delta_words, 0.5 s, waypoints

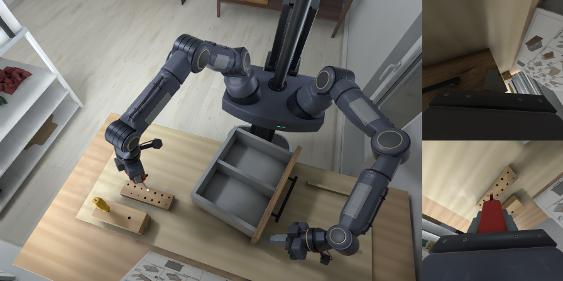R -267 772 326, -12 99 -6, 46 0 -89, 42. L 187 881 131, -75 66 10, -48 -42 -77, 0. Base. Camera 988, -1 86 51, 100 2 0

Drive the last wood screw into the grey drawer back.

R left 1 down 8 near 1 tipaway 0 close 10 L left 1 B500500500
